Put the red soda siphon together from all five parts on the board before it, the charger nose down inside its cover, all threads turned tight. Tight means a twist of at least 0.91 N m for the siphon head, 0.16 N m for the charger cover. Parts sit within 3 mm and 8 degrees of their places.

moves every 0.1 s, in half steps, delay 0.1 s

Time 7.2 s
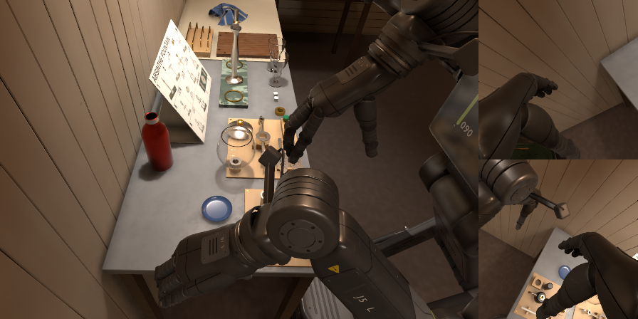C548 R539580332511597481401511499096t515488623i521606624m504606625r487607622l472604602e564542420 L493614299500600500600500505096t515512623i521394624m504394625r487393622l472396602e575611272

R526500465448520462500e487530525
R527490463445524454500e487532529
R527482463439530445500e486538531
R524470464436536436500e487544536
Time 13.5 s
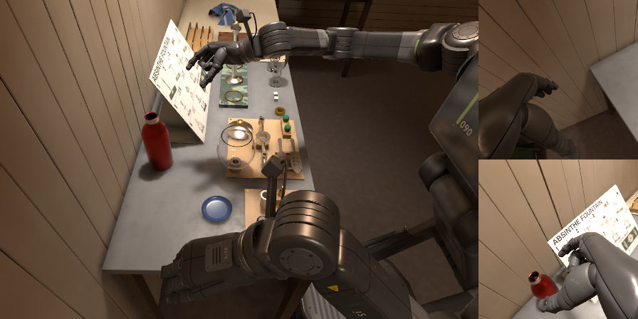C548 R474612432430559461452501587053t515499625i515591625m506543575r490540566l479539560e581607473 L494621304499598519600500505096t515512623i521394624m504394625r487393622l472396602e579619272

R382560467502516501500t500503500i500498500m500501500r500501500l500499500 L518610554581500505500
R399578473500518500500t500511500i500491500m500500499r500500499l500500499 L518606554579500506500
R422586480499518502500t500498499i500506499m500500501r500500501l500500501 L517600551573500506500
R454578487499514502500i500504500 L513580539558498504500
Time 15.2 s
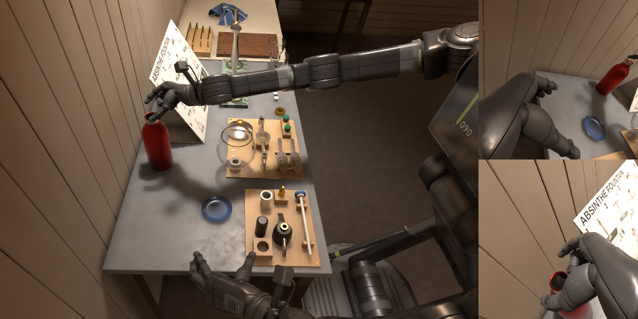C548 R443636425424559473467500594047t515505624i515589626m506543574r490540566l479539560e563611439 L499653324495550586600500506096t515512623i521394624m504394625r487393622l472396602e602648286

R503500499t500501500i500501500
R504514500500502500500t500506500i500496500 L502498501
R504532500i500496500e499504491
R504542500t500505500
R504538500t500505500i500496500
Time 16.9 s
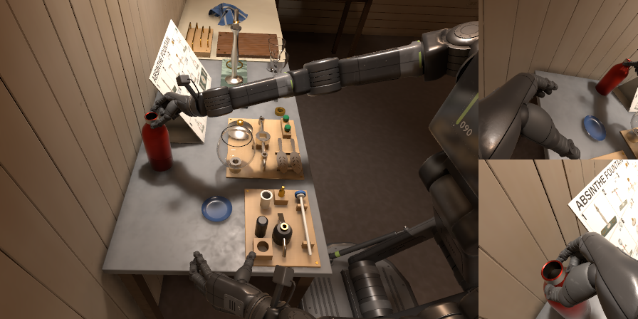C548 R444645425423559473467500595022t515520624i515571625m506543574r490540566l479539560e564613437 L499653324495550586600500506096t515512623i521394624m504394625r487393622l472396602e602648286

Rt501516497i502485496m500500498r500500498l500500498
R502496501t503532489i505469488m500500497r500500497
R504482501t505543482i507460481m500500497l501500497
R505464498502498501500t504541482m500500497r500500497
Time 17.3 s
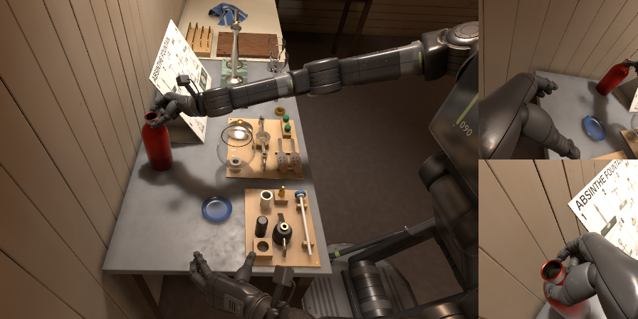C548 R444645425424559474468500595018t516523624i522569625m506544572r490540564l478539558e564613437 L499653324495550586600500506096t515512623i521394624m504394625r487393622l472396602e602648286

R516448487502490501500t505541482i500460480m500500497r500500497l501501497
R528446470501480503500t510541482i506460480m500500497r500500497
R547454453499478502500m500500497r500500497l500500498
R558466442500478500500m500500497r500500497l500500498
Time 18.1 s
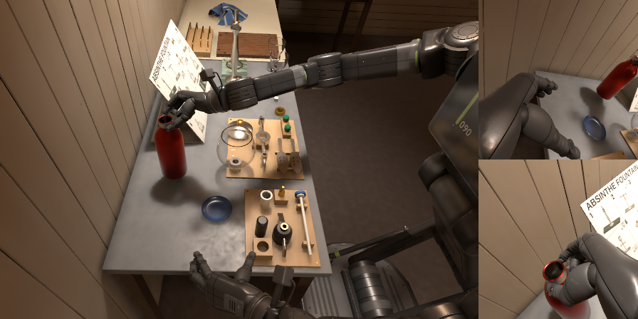C548 R459634408431559459449500586018t513524624i515569625m506544565r491540558l479541553e570615450 L499653324495550586600500506096t515512623i521394624m504394625r487393622l472396602e602648286

R562488431500486500500t509541482m500501498r499501498l500501498e509512505
R564490432500486500500e508514501
R564492432500486500500e507514498
R561494433498488499500r500502499e506512496
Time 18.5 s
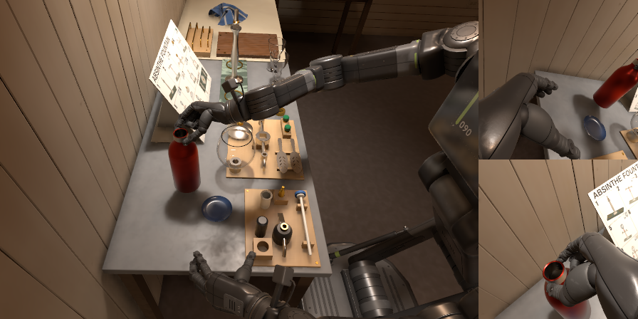C548 R471633394435559453441499581018t514524624i515569625m506545563r490541556l478542551e572618452 L499653324495550586600500506096t515512623i521394624m504394625r487393622l472396602e602648286

R561494433498488499500e503512491
R560494435500486500500e503512491
R553496443500488500500e502512490
R541496458500490500500e501508492
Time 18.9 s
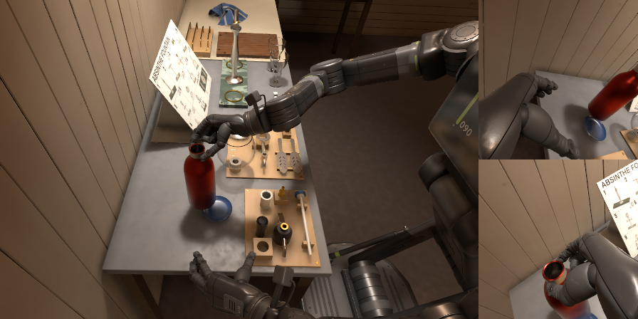C548 R482633381439559447434500575018t515524624i515569625m506545563r490543556l478542551e573621451 L499653324495550586600500506096t515512623i521394624m504394625r487393622l472396602e602648286

R524494477e500504494
R510494491e499500497
hold
hold
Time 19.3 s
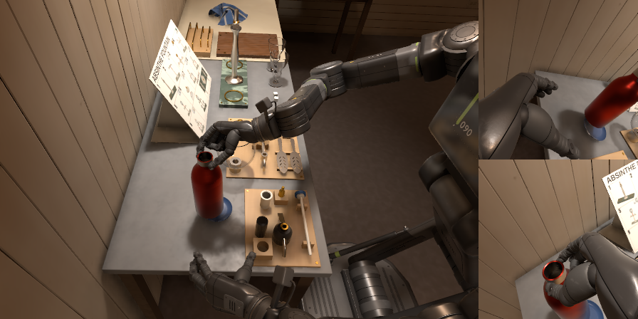C548 R486634376441559445432500573018t515524624i515569625m506545563r490543556l478542551e574623449 L499653324495550586600500506096t515512623i521394624m504394625r487393622l472396602e602648286

hold
R513494483 L500498506514504503500
R523494462 L498504512528506506500e494500511
R533498435502500501500 L495514519539510510500e490498511
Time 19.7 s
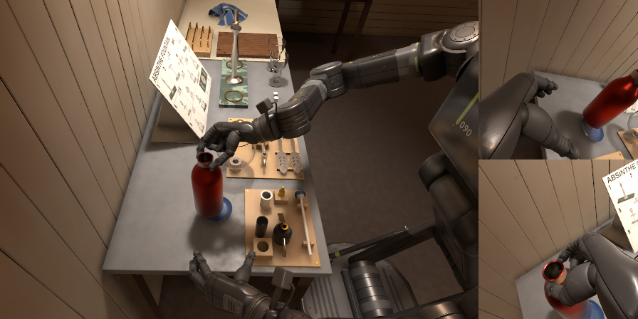C548 R487634375441559445432500573018t514524624i515569625m506545563r490543556l478542551e573623449 L499653325496545589600501504096t515512623i521394624m504394625r487393622l472396602e602648286

R537500422 L494522523547512511500e481492516
R540506417501500503500 L491532524551512512500e467486532
R539512425501500503500 L490536520547510511500
R533522440504500501500 L494534517537506509500
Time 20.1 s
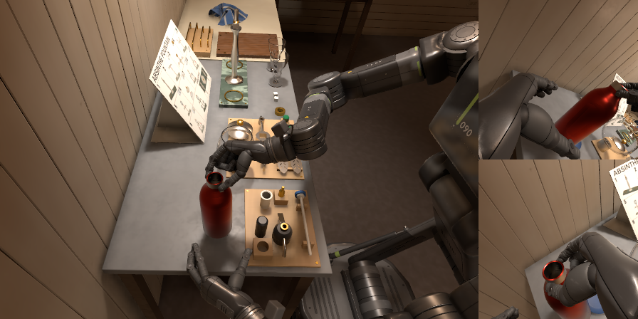C548 R494635359440559446432498573018t515524624i515569625m506545563r490543556l478542551e571626438 L497658329501515599600508498096t515512623i521394624m504394625r487393622l472396602e598647290

R524522460 L500524513523504506500
R513514481e500504483 L504512508
Re498498495 L503502503504500501500
R504492501 L504498501500500500500
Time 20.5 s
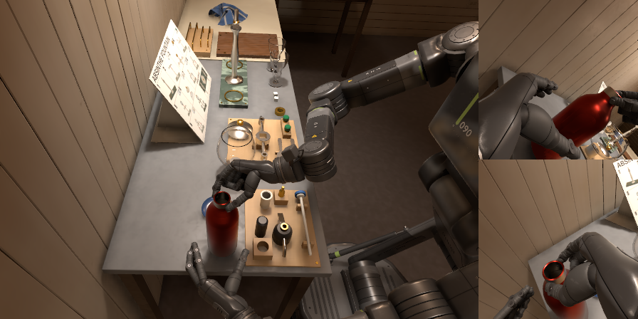C548 R497640351440560447432497573018t516524624i515569625m506545563r490543556l478542551e572629430 L496662331503500600599512497096t515512623i521394624m504394625r487393622l472396602e591643295

hold
hold
R502502501499500502500 L504496525
R503508503498500506500 L505496551
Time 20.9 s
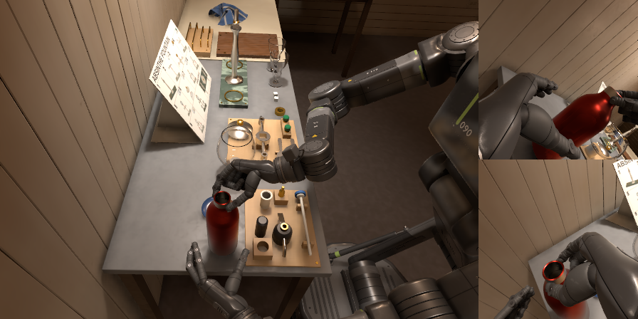C548 R497640352440560447432497573018t515524624i515569625m506545563r490543556l478542551e571628430 L496662331503500600599512497096t515512623i521394624m504394625r487393622l472396602e591643295

R505512504 L507494569
R504508506498500506500 L505494568
R504506501 L505496566
R504506501 L505498562
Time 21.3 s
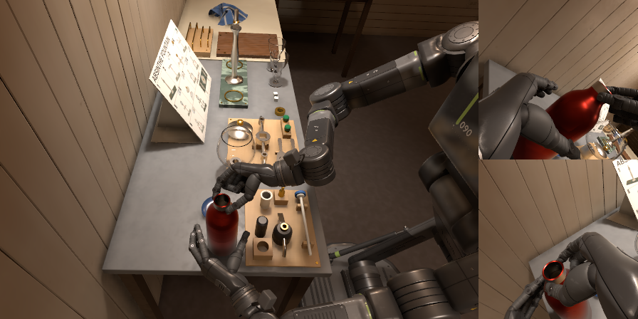C548 R497643352438557446432495573018t515524624i515569625m506545563r490543556l478542551e573630431 L497661344503500600599512497096t515512623i521394624m504394625r487393622l472396602e593646301

R504502501 L503496556
R504502501 L503496550e500500517
L504498529
L504498512
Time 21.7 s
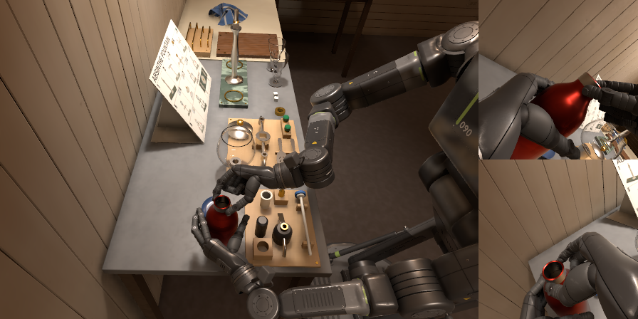C548 R497644352438557446432495573018t516524624i515569625m506545563r490543556l478542551e574631431 L497661355503500600599512497096t515512623i521394624m504394625r487393622l472396602e594646307

hold
hold
hold
R502500501t503522493i503478493
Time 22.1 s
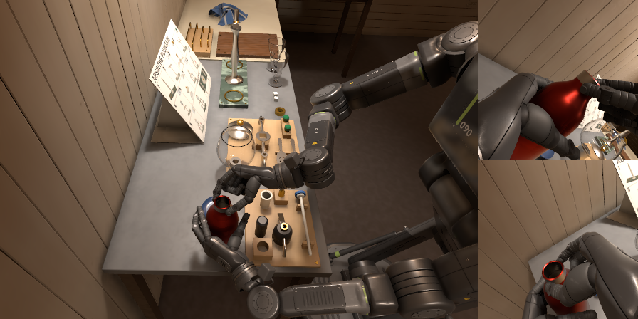C548 R498645352438557446432495573018t516524624i515569625m506545563r490543556l478542551e574631431 L497661355503500600599512497096t515512623i521394624m504394625r487393622l472396602e594647307

Rt499500500i500499500
Rt500499500i500501500
Rt500499500i500502500
Rt500500499i500502500 Li500501500
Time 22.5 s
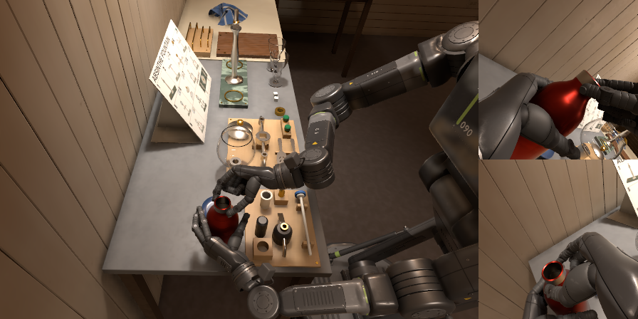C548 R498645352438557446432495573022t515520625i515570625m506545563r490543556l478542551e574631431 L497661355503500600599512497096t515512623i521394624m504394625r487393622l472396602e594646307

Rt500499499i500503500
Rt500492499i500509500m500499504r500498504l500499503
Rt500487500i500514501m500498507
Rt499485500i500514500m500498508r500498507l501498506
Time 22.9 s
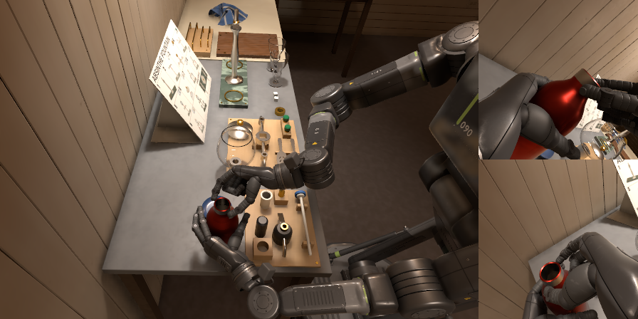C548 R498645352438557446432495573030t516515624i515577625m506544565r490542558l478541552e574631431 L497661355503500600599512497096t515512623i521395624m504394625r487393622l472396602e594646307

Rt499493500i500507500m500500506l500499503
Rt500499500m500501505r500500504
Rr500500502l500500502
Rr500500502
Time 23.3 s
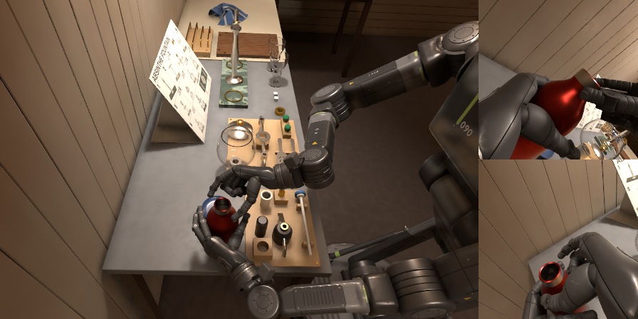C548 R498645352438557446432495573044t515506624i515587625m506543573r490541563l478540556e574631431 L497661355503500600599512497096t515512623i521395624m504394625r487393622l472396602e594646307

Rr500500502
Rt500501500l500500502
hold
R504486501l501500501
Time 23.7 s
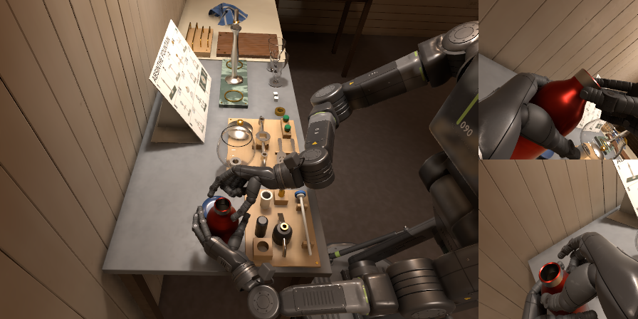C548 R498645352438557446432495573044t515507624i515587625m506544574r490541566l478540559e574631431 L497661355503500600599512497096t515513623i521395624m504394625r487393622l472396602e594646307

R507464505e489486507
R512450509503498499500e485478512
R519450511506496496500e486478514 Lt500499500
R535468520515492488500e492480523
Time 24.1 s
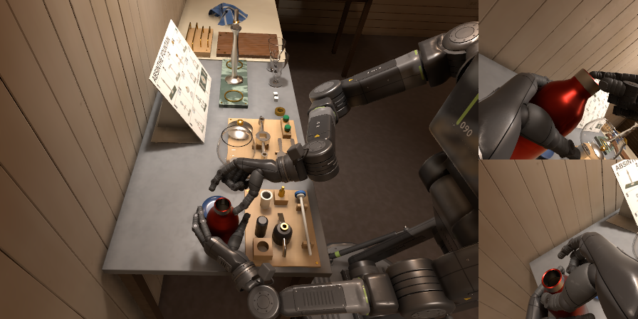C548 R499638353439558446431495573043t515507624i515587625m506544574r490541566l479540559e572629432 L497661355503500600599512497096t515513623i521395624m504394625r487393622l472396602e594647307

R557494532529484479500e495478537
R574526547543476471500e500480551
R583554558549472467500e508484558
R582576567552470464500e514488561
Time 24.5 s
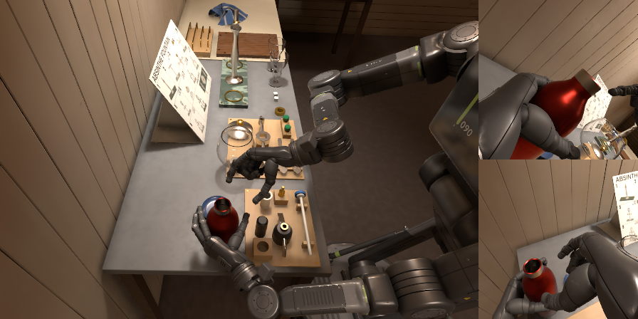C548 R511640360455577454422491562043t515507624i515587625m506544574r490541566l479540559e571625439 L497661355503500600599512497096t515512623i521395624m504394625r487393622l472396602e594646307

R574588570552472464500e516490555
R562600570553470462500e514490543
R545602564553470462500e507490528
R524588551546474468500
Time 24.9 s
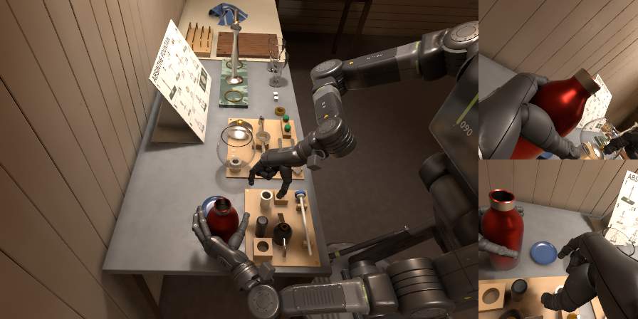C548 R526659375484597480410494543043t515507624i515587625m506544574r490541566l479540559e574623450 L497661355503500600599512497096t515512623i521395624m504394625r487393622l472396602e594646307

R508570537534482476500
R501544522520490486500
R499518508509496493500
R501502503503498499500
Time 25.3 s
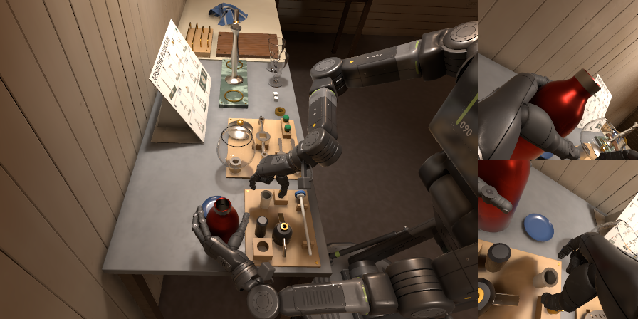C548 R528672382500600499405500531043t515507624i515587625m506544574r490541566l479540559e574622451 L497661355503500600599512497096t515512623i521395624m504394625r487393622l472396602e594646307

hold
hold
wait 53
R503500499t500501500i500499500 Lt500498501i500501501m500501500r500501500
R502512501t500506500i500495500 Lt500490501i500510501m500505500r500505500l500503502
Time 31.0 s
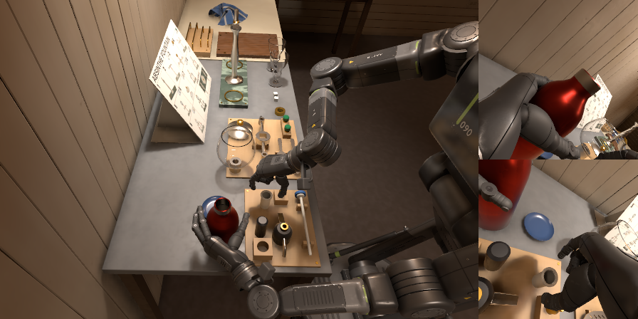C548 R528672383500600500405500531043t515507624i515587625m506544574r490541566l479540559e574622451 L497661355503500600599512497096t515512623i521395624m504394625r487393622l472396602e594647307

R502526501i500495500 Lt500490501i500509501
R501532503t500505500i500495500 Lt500498501i500502501m500505500r500505500l500503502
R501530503t499504500i500495500 Lt500503500i500496500m500505500r500505500l500504502
R502518501t500504500i500495500 Lm500505500r500505500
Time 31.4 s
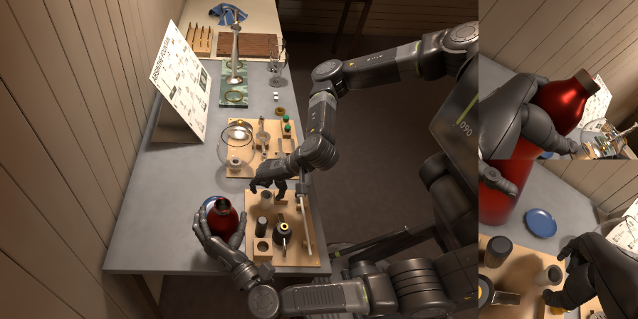C548 R528677383500600500405500531035t515513624i515581625m506544574r490541566l479540559e575624451 L497661355503500600599512497093t515507624i521399626m504399625r488399622l472399604e594647307

Ri500495500 Li500501500m500505500r500505500l500503501
R502500501t500504500i500495500 Lt499497501i500501500m500505500r500505500
Ri500495500 Lm500505500r500505500
R502498501t500504500i500495500 Lm500505500r500505500l500504502
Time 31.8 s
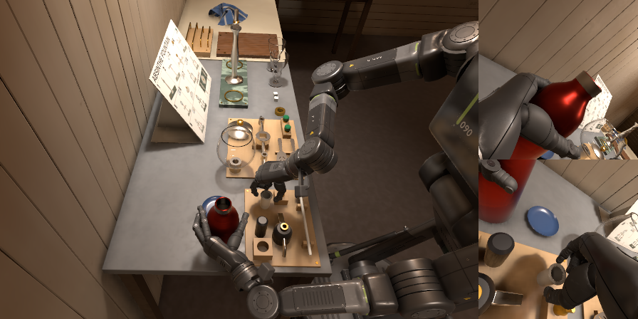C548 R527679383500600500405500531027t515517624i515575625m506544574r490541566l479540559e576625451 L497661355503500600599512497095t515511623i522397625m504406625r488406622l472403606e594646307

Rt500504500i500495500 Lm500505500r500505500l501509504
Rt500504500i500495500 Lm500505500r500505500l501514503
Rt500503500i500495500 Lm500505500r500505500l501510502
Rt500503500i500495500 Lm500505500r500505500l500500501
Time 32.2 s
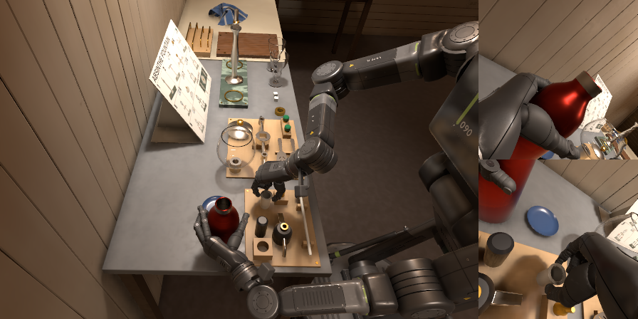C548 R527679383500600500405500531020t515522624i515569625m506543574r490541566l479540559e576625451 L497661355503500600599512497093t515512623i521397625m504412625r488412622l473413609e594646307

Rt500503500i500495500 Lm500505500r500505500
Rt500504500i500495500 Lm500505500r500505500
R502494501t500501500i500499500 Lm500505500r500505500
R502476501t500504499i501494498e491486501 Lm500505500r500505500
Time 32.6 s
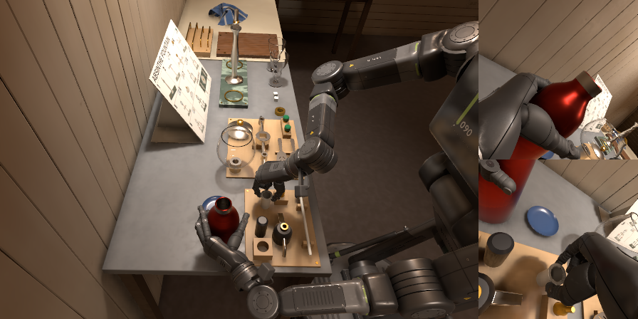C548 R528679383500600500405500531016t515524624i515565626m506543574r490541566l479540559e576625451 L497661355503500600599512497090t515512623i521397625m504418625r488418622l472411609e594646307

R500454500t501510498i502489497m500500497r500500497l500500498e486476503 Lm500505500r499500500
R490428498500492500500t501514497i502486496 Lt500486503i499503501m500501499r500493500
R476410495500482500500m500500497r500500497l500500497 Lt501467504i499512503m500505498
R456392481500474500500t501514497i502486496m500500497r500500497 Lt501450501i499522504m500510497r500495500l500501501
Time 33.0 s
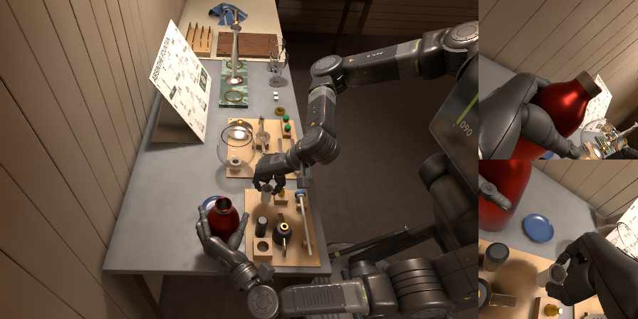C548 R525667383500600500403500526014t515525624i516563625m506544571r490541563l479540557e573619453 L497661355503500600599512497082t516506625i521398626m504420625r487414622l472411609e594646307

R444386462500470500500m500500497l501501498 Lt501452498i499526503m500514496r500502500l500502501
R437384445500470500500m500500497r500500497l501501498e451434460 Lm500515497r500506500l500505501
R436388436500472500500i501487496m500500497r500500497l500501498 Lt500458498i499523503r500505500l501507502
R435392429500474500500 Lt499460497i500516502m501516496r500497500l501507502
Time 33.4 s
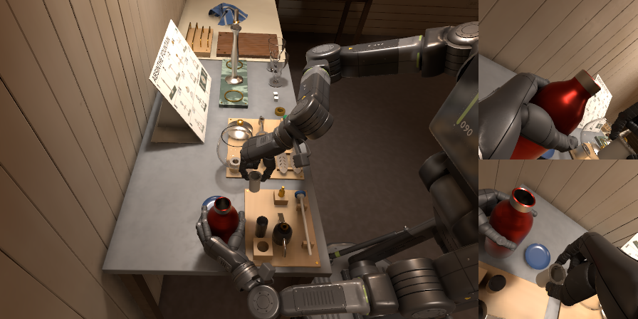C548 R515647375500600500400500508014t515525624i516563625m506544568r490541560l479541555e567610449 L497661355503500600599512497070t517498625i520406627m504420625r487417622l472410609e594646307

R435400423500474500500m500500497r500501497l500500498
R440412416500472500500 Lt498460497i500519502
R445426413499470502500m500500497l500501498 L502498501t497460497r500502500
R459452427499474502500 Li500517502r500506500l502506502
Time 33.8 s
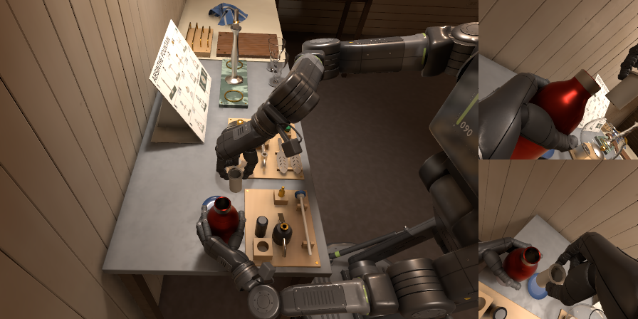C548 R502628359501600500401501489014t515525624i515563625m507544565r490541557l479541552e558598435 L497661355503500600599512497070t518497625i521406627m504420625r487413622l472410609e594647307

R473476445499478502500m500501498r499501499 Lt496461498r500504500l502507502
R488492470 Lr500497500l502507502
Lt495460497r500495500
R502498501499500502500
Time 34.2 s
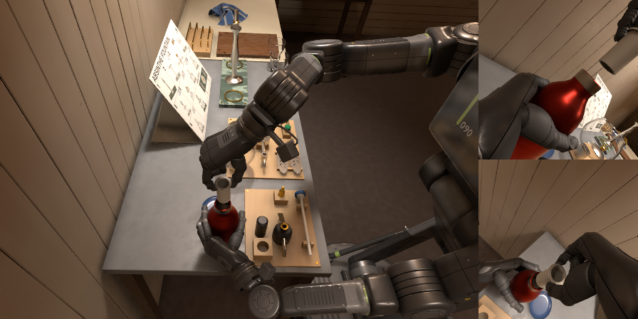C548 R497624349500600500403500477014t515525624i515563625m507545562r490542556l478542551e556593424 L497661355503500600599512497071t517499625i521406627m504420625r487415622l472409609e594647307

Lt494459497i500516502m500515496r500503500
Lr500506500
hold
Lt493460497r500497500l503507502
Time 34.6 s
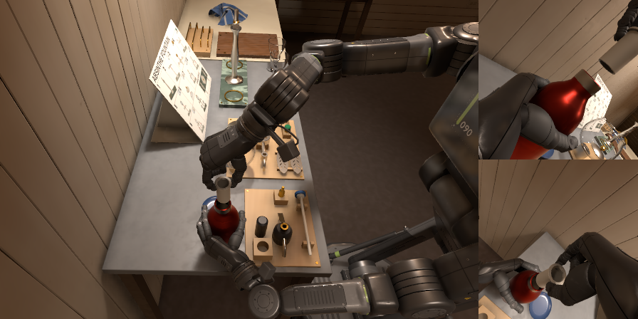C548 R497624350500600500403500477014t515525624i515563625m507545562r490542556l478542551e556594424 L497661355503500600599512497071t517498625i521405627m504420625r487417622l472409609e595647307

L503504499
L504510500499500502500
L504516500499500504500t493460497r500501500
L503518497500500504500t492460497i500516502r500505500
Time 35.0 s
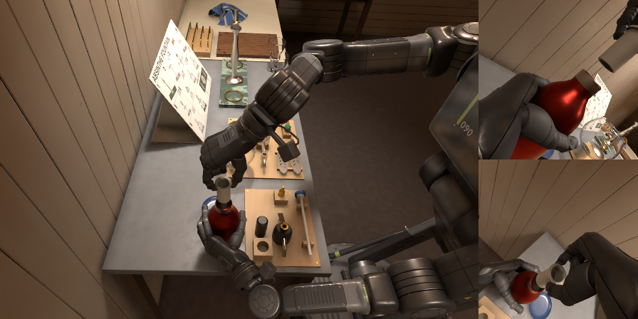C548 R497624350500600500403500477014t515525624i515563625m507545562r490542556l478542551e556594424 L498661356503501600599514497071t517498625i521405627m504420625r487413622l473409609e594647307

L503520497500500504500
L506522496500500504500t499457497i499519502m500512497r500498500l500503501
L510522497500500504500
L510522495500500504500
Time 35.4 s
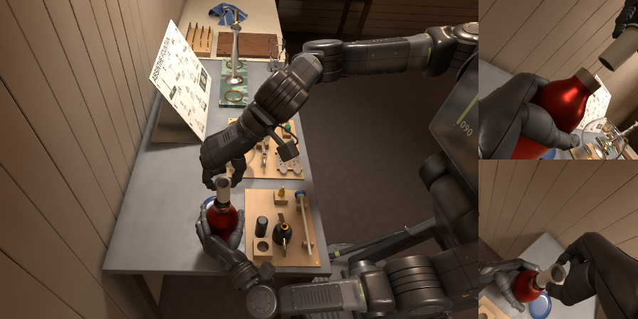C548 R497624350500600500403500477014t515525624i515563625m507545562r490542556l478542551e556594424 L497662356503501600598517496070t522496626i522403626m504420626r487415622l473409609e592645308

L510520495500500504500t495459497r500500499
L510520495501500503500t494460496r500504500
L510522495
Li499522503r500498500
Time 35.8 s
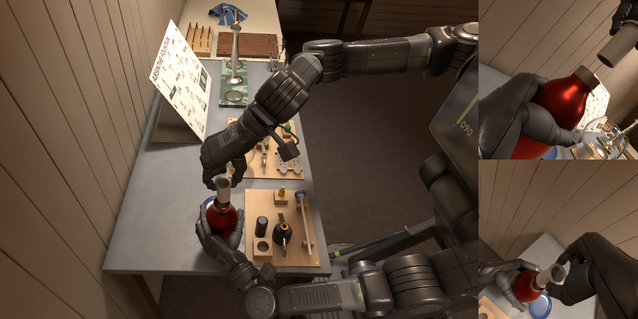C548 R497624350500600500403500477014t515525624i515563625m507545562r490542556l478542551e556594424 L497662356504502600598521496069t526494626i521401626m504419626r487416621l473409608e591644308

hold
hold
R501508503499500502500 Lm500514496r500501500
R499516504499500504500e502506511 L511524493r500504500
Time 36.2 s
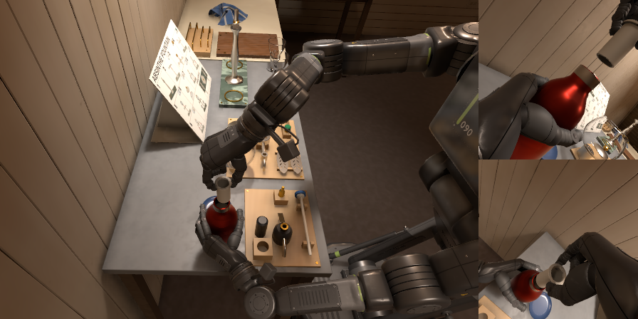C548 R497624350500600500403500477014t515525624i515563625m507545562r490542556l478542551e556594424 L497662356504502600598521496069t527493626i522400626m504418626r487413621l473409608e591644308

R498522506499500504500
R498518506499500504500 Lt492462496r500498500
R500514504
R502504501499500502500
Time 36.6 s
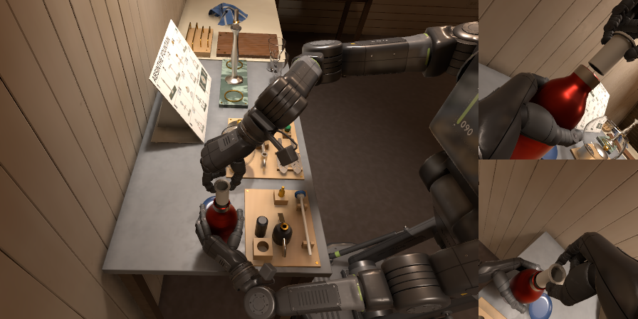C548 R496628351497600499403497477014t515525624i515563625m507545562r490542556l478542551e557596426 L497662356504502600598521496068t527493626i522400626m504418626r487415621l473409608e591644308

Lr500502500
Lr500505500
R501498498
Lr500498500
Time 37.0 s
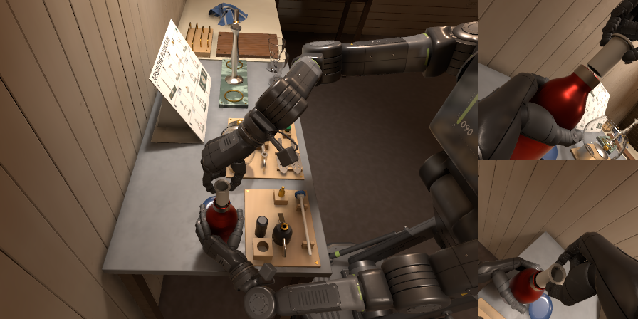C548 R496628351497600499403496477014t515525624i515563625m507545562r490542556l478542551e557596427 L497662356504502600598521496068t527493626i522400626m504418626r487416621l473409608e591644308

hold
R500500496
hold
Lr500502500
hold
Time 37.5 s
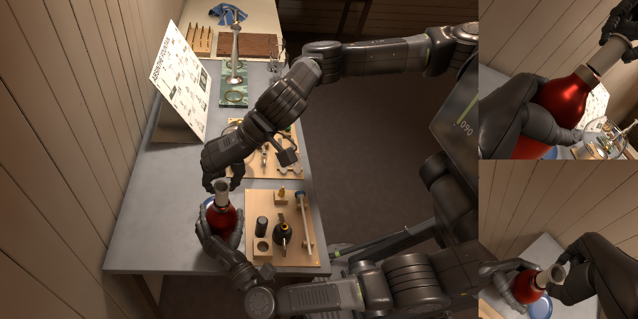C548 R496629351497600499403496477014t515525624i515563625m507545562r490542556l478542551e557596427 L497662356504502600598521496068t527493626i522400626m504418626r487414621l473409608e591644308

hold
R500502500 Lr500498500
R500508500
R500512500
R501512498 Lr500502500
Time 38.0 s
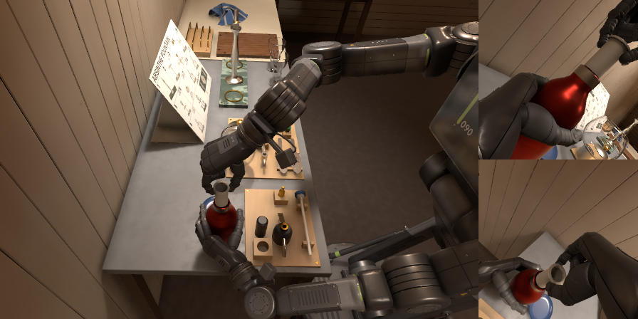C548 R496630351497600499403496477014t515525624i515563625m507545562r490542556l478542551e557597427 L497662356504502600598521496068t527493626i522400626m504418626r487413621l473409608e591644308

Lr500504500
hold
R503498499 Lr500498500
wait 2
Lr500501500
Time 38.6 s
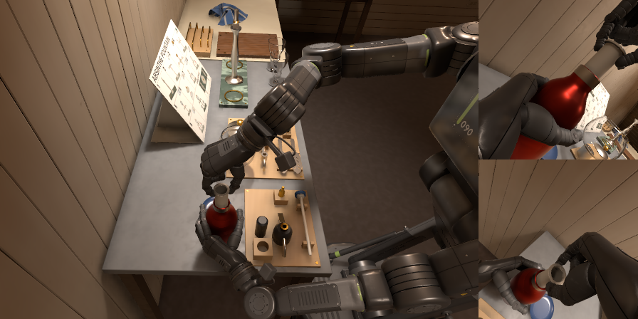C548 R496631351497600499403496477014t515525624i515563625m507545562r490542556l478542551e557598427 L497662356504502600598521496068t527493626i522400626m504418626r487414621l473409608e591644308

R501500498 Lr500503500
R501512498t502515496r500501499
R501526498 Lr500498500
R503534499
R503532499503500499500
